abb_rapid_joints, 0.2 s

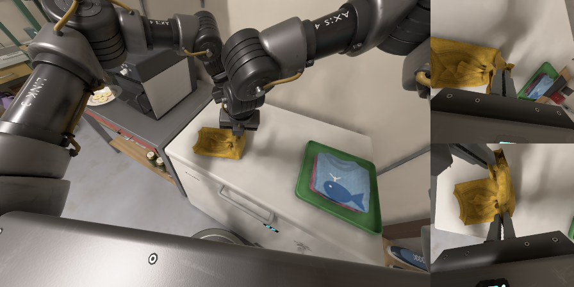R joints 120 0 -106 114 -73 3 22, 477 -23 145, 34 -3 -94, 0 -100 4, 7. L joints 110 8 -110 79 -51 28 -8, 590 -19 145, 1 -40 -91, 1 -91 40, 4. Torso joints 709. Base. Camera 125 9 522, 61 8 -79, 13 -99 0
T_ROB_R: MoveAbsJ [119.7,0.1,-105.9,114.3,-73.4,3.3,22.3], vmax, fine, tool0;
T_ROB_R: g_MoveTo 6.8;
T_ROB_L: MoveAbsJ [109.9,8.1,-110.1,79.2,-51.1,28.1,-8.2], vmax, fine, tool0;
T_ROB_L: g_MoveTo 3.6;
Set_torso [708.7];
Set_base [0.0,0.0,0.0];

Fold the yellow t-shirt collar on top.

T_ROB_R: MoveAbsJ [120.0,2.3,-106.2,117.0,-74.4,3.3,24.9], vmax, fine, tool0;
T_ROB_R: g_MoveTo 6.4;
T_ROB_L: MoveAbsJ [109.6,3.9,-110.3,75.1,-51.0,30.1,-9.8], vmax, fine, tool0;
T_ROB_L: g_MoveTo 0.0;
Set_base [0.0,0.0,1.9];
